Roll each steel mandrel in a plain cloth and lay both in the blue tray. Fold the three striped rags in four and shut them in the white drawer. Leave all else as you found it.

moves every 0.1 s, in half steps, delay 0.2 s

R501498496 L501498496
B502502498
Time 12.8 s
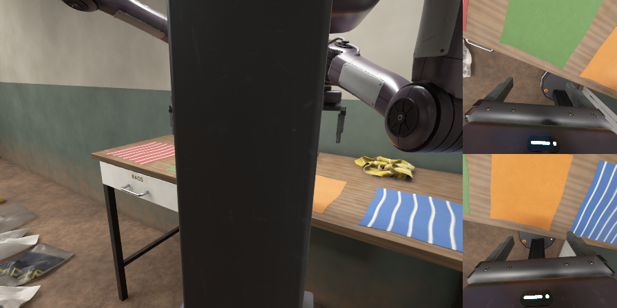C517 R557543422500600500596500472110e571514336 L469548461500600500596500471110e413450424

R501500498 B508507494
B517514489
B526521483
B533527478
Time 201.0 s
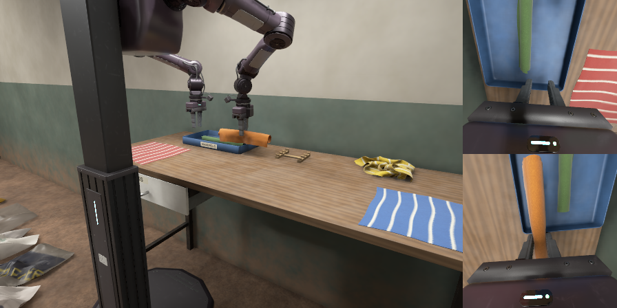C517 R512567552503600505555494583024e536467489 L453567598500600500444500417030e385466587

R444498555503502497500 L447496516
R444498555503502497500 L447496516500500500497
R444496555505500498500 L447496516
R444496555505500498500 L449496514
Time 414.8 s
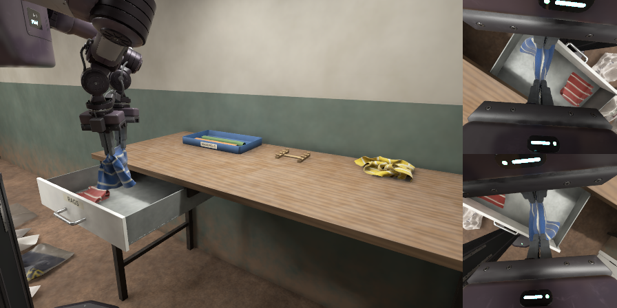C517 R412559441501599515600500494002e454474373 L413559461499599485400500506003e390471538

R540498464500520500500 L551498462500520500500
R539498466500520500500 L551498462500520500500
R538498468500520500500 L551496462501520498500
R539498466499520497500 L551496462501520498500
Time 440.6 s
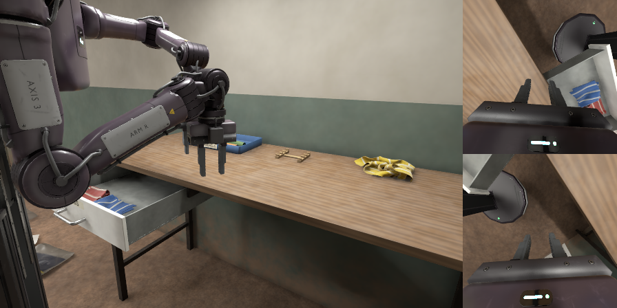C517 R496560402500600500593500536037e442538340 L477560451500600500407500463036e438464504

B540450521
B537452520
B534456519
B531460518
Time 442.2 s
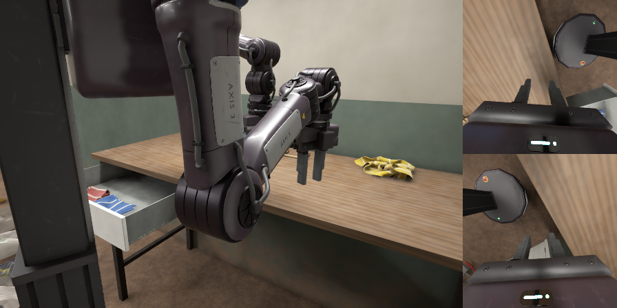C517 R550560393500600500587500549037e503538326 L524560439500600500413500450036e477464487

B539491510
B542491511
B545490512
B548489512
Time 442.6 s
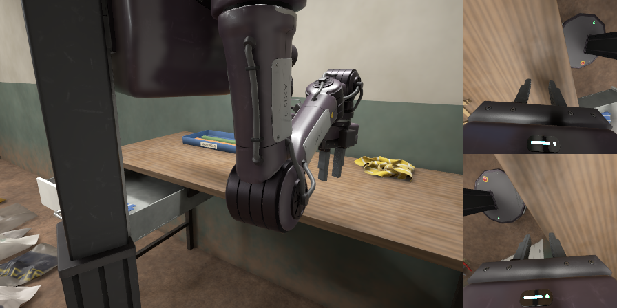C517 R565560400500600500586500551037e520538332 L538560446500600500415500448036e490464493

B550488513
B551488513
B552488513
B551488513
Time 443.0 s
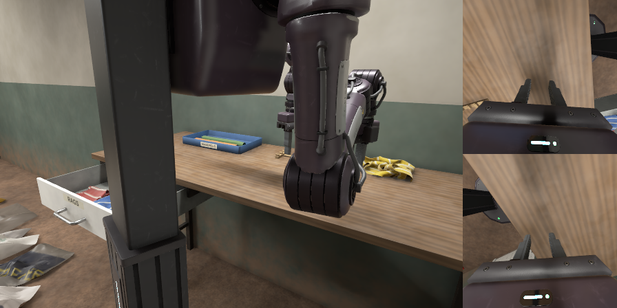C517 R585560412500600500584501555037e543538342 L556560456500600500417500445036e506464502

B550488513
B549489513
B547489512
B544490511
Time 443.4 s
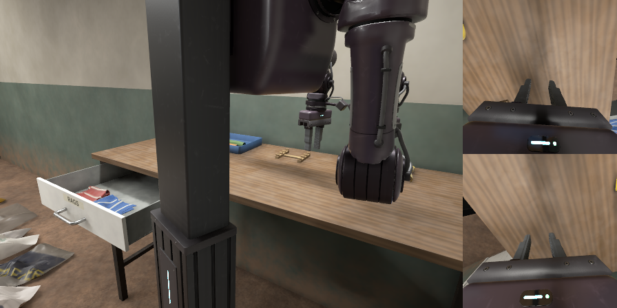C517 R605560425500600500581501558037e566538353 L574560468500600500419500441036e522464511

B540491510
B536492510
B531492509
B526493507
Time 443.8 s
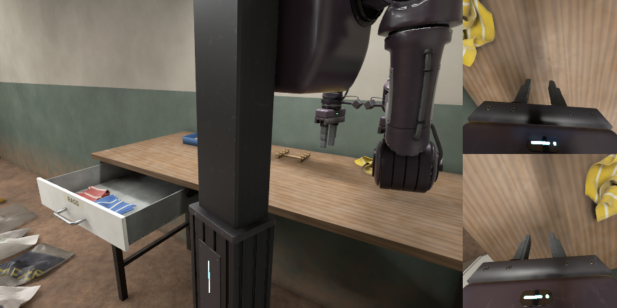C517 R621560436499600500579501561037e584538363 L589560478500600500421500439036e535464519

B521495505
B515497503
B509498502
hold
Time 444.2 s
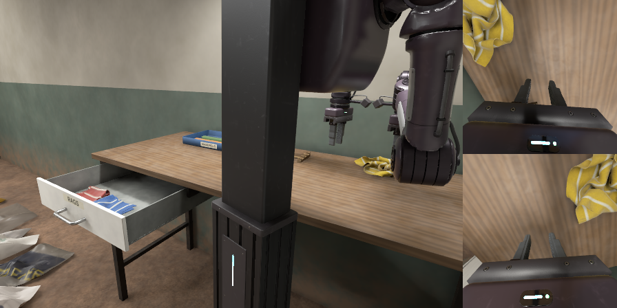C517 R630560443500600500578501562037e593538368 L597560484500600500422500437036e542464524

hold
hold
hold
hold
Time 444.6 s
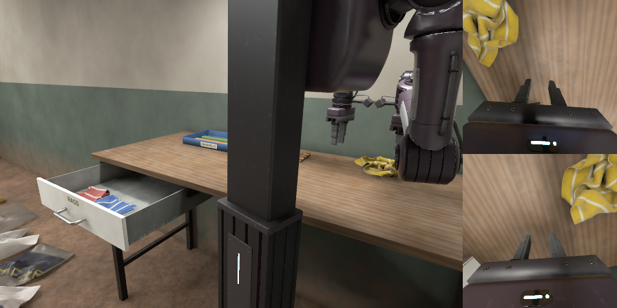C517 R631560444500600500578500563037e594538368 L598560485500600500422500437036e543464524

hold
hold
hold
hold
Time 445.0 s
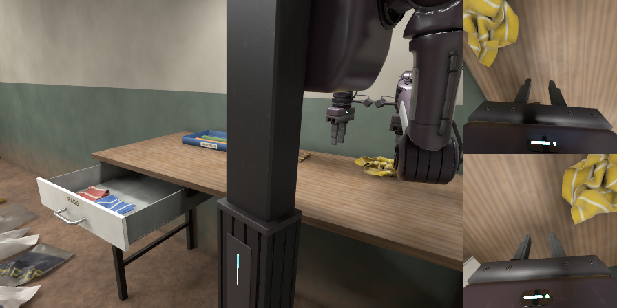C517 R631560444500600500578501563037e594538369 L598560485500600500422500437036e543464524

hold
L507500505501498498500
L517504511503494497500
L531506521504490495500
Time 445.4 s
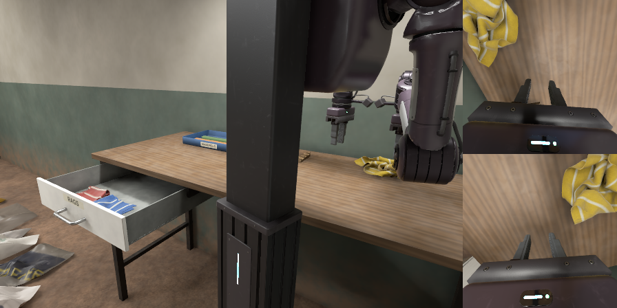C517 R631560444500600500578500563037e594538368 L598560485500600500423500437036e543464524

L542508529506488496497
L549510534507486494500
L552510538507486492500
L552510538509484493500
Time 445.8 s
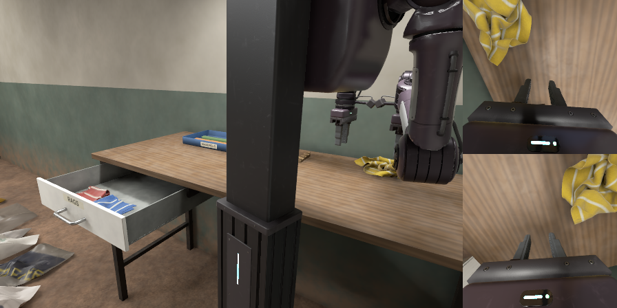C517 R631560444500600500578500563037e594538368 L606562491502600503428504431036e546466523

L552510538509484493500
L552510538508484490500e525504486
L552510538508484490500e528504483
L548508536507486492500
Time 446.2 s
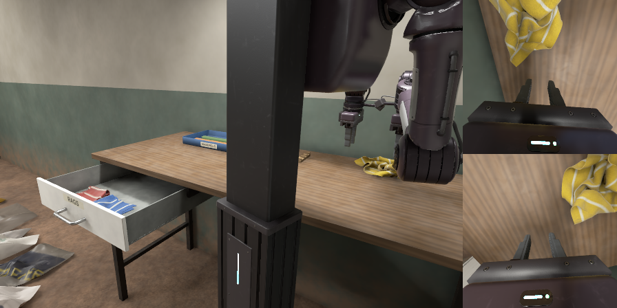C517 R631560444500600500578500563037e594538368 L618565500507599510437512423033e552467520

L543508532507486494500
L533506526506490496500
L520504514504494495500
L509500506
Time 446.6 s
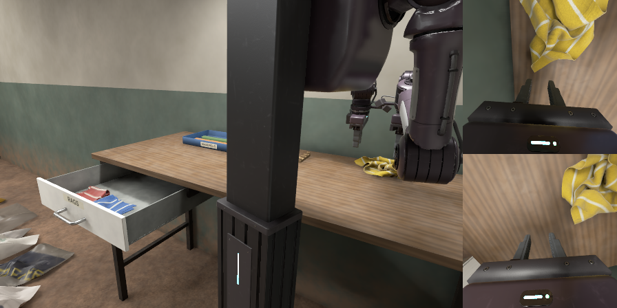C517 R631560444500600500578500563037e594538368 L628567508511598516447519418033e557469516

L500498500
hold
hold
hold
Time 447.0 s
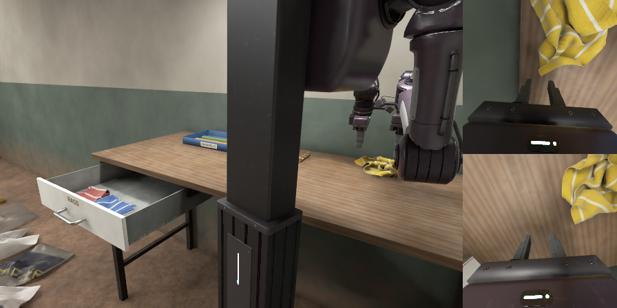C517 R631560444500600500578500563037e594538368 L630568509512598517448521417033e557469516

hold
L498500499499500497497
L497504501495502491500
L495508502491504486500
L494510504487506480500
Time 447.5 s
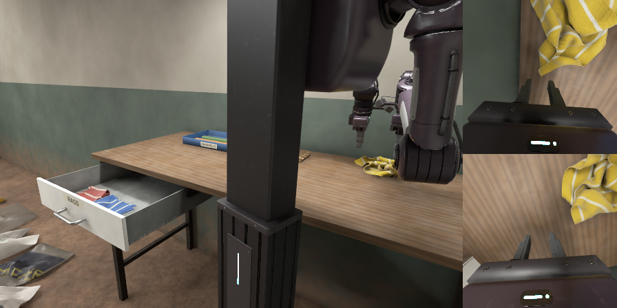C517 R631560444500600500578500563037e594538368 L630568509515598515448521417031e555470517

L496512505486508475500
L496512505484508474500
L494510504482508474500
L494510504483508472497
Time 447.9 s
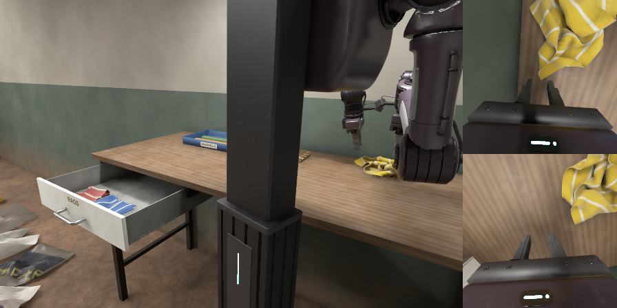C517 R631560444500600500578500563037e594538368 L630571511531595504448521417030e542473524

L496510505485508473500e443514514
L494510504484508474500
L495510502484510474500
L494510504484508474500
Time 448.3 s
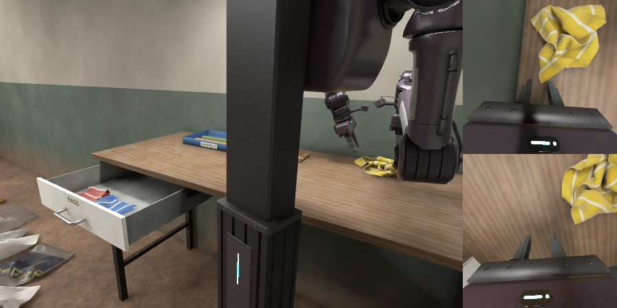C517 R631560444500600500578500563037e594538368 L629574512550586490447521418030e529476527

L496508505486506475500
L499510502488506480500
L505512498494504489500
L509512495498502495500
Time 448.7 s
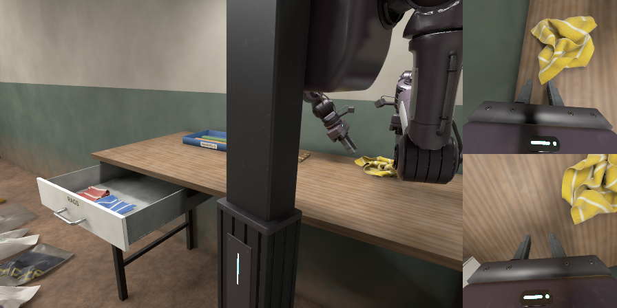C517 R631560444500600500578500563037e594538368 L628576513563575479446522419027e521482527

L514512493499500497500
L514512491
L513512490
L511514494
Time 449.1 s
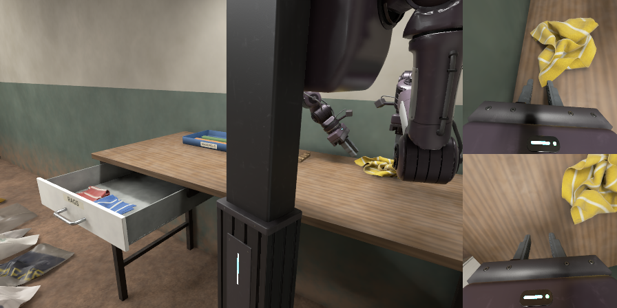C517 R631560444500600500578500563037e594538368 L631579512565573477446522419027e524484526

L513514494
L514514493
L512512492
L509510493
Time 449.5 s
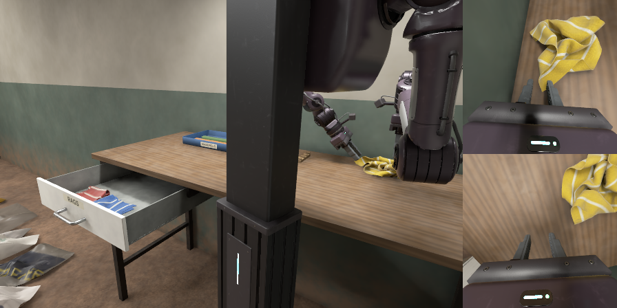C517 R631560444500600500578500563037e594538368 L634583511565573477446522419027e527487525

L509508495
hold
L501502498
hold
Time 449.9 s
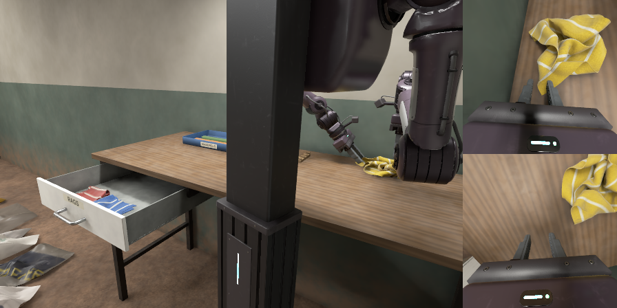C517 R631560444500600500578500563037e594538368 L636585511565573477446522419027e529488524

hold
L499502497500500500495
hold
hold
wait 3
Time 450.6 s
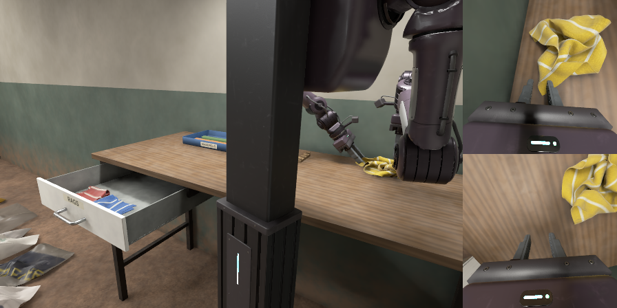C517 R631560444500600500578500563037e594538368 L636585511565572477446522419022e529489524

L499500497502500501495
hold
hold
L499500497500500500495
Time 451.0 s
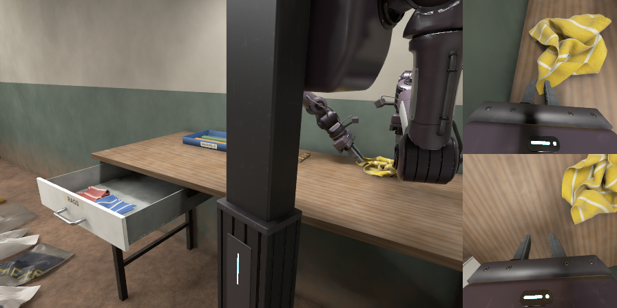C517 R631560444500600500578500563037e594538368 L636585511565573477446522419017e530489524

hold
L499498497
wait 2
L499498497500500500497
hold
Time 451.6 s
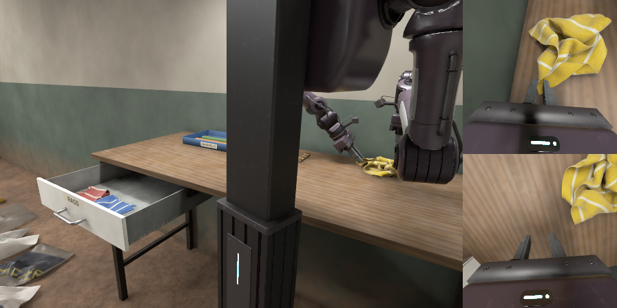C517 R631560444500600500578500563037e594538368 L636585511565573477446522419012e529489524

hold
hold
L501498498500500500497
hold
L499498497501500498505
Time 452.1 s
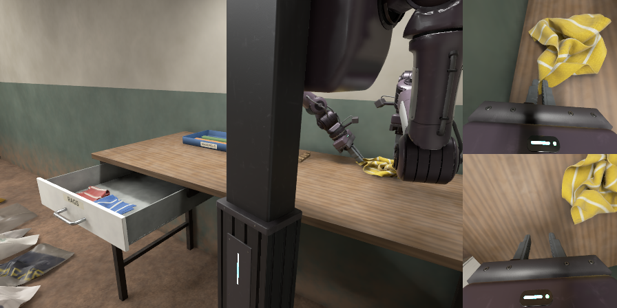C517 R631560444500600500578500563037e594538368 L636585511565573477446522419002e529489524

L499498497503500499495
hold
L499496497500500500500
L499498497
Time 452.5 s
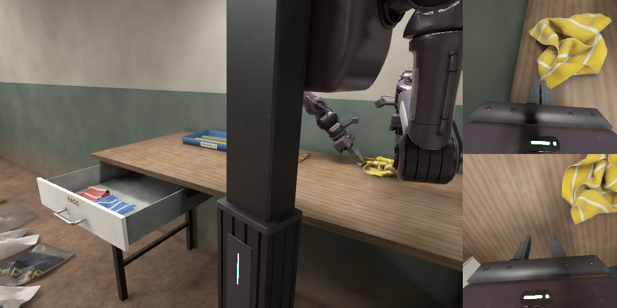C517 R631560444500600500578500563037e594538368 L636585511565573478446523419004e529489524

hold
hold
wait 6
L499494497
L498490499
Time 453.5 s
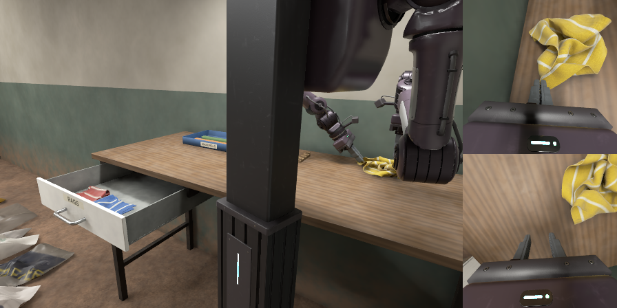C517 R631560444500600500578500563037e594538368 L636585511565573477446523419002e529489524

L496484499
L494480498
L494478498e500484506
L494476498
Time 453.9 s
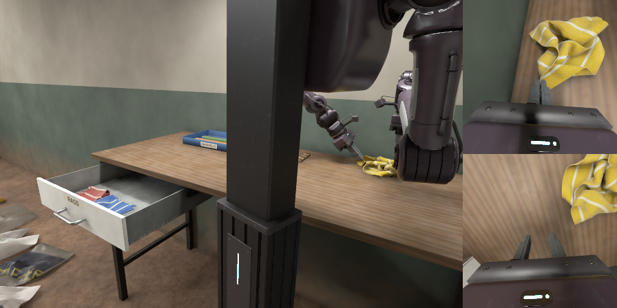C517 R631560444500600500578500563037e594538368 L635582510565573477446523419002e528487524

L493474495
L491472494499500502500
L488470493
L486466492
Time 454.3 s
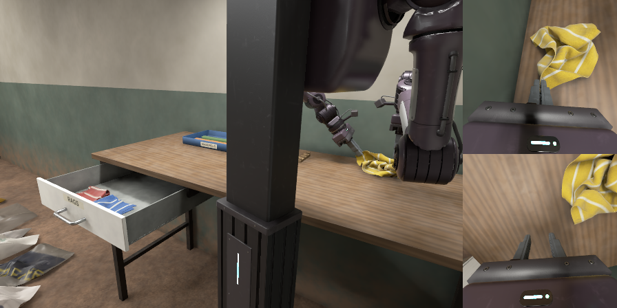C517 R631560444500600500578500563037e594538368 L634577510565573477446522419002e525483526

L483466489
L483466489
L483466489
L485470490
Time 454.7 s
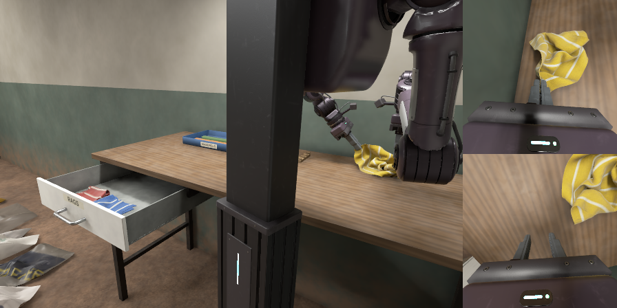C517 R631560444500600500578500563037e594538368 L630570509565573477446522419002e520480528

L488478493
L493484495
L497492497
L500496496
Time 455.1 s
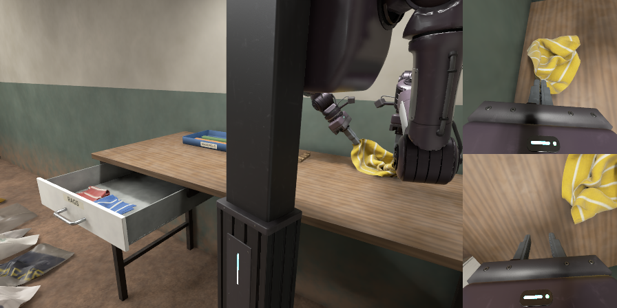C517 R631560444500600500578500563037e594538368 L628565508564573477446522419002e516477528

hold
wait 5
L499498497
R499492497e500492504 L499492497e504490500
R499478497e500478504 L499476497e506476500
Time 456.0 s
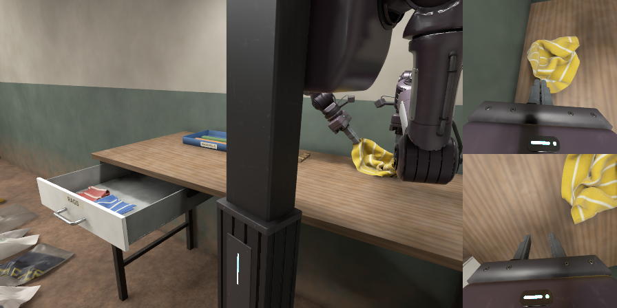C517 R631560444500600500578500563037e594538368 L628564507564573477446522419002e516477528

R499462497e502464505 L499460497e504464500
R499450497e504458506 L499452497e502458501
R501448498e503458508 L499448497e502456501
R501454498e502460507 L501452498e502458501
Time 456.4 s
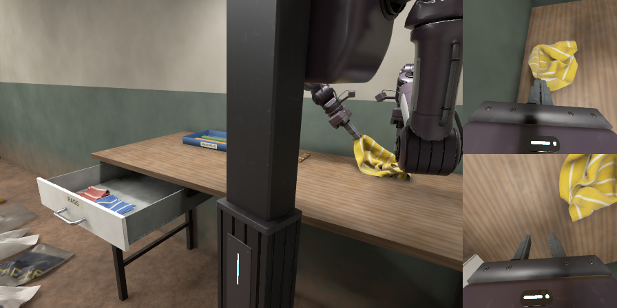C517 R631553444500600500578500563037e594532369 L627557507564573477446522419002e516470528

R500460496e501460503 L501460498e504462500
R500460496e499460504 L499458497e504460500
R499462497e501460503 L499460497e504460500
R499460497e503460503 L499460497e504462500
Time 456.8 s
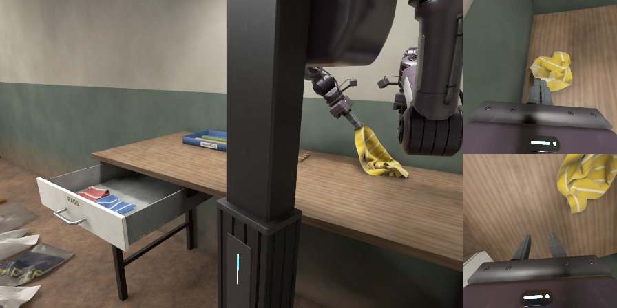C517 R631544444500600500578500563037e594525369 L628548507564573477446522419002e516463528

R500466496e501460503 L499466497e507466498
R499480497e497468501 L499478497e507474498
Le509490499
hold
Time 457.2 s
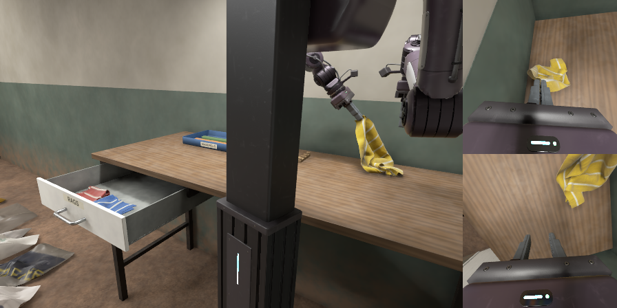C517 R631536444500600500578501563037e594514369 L627540507564573477446522419002e516453528

hold
hold
hold
hold
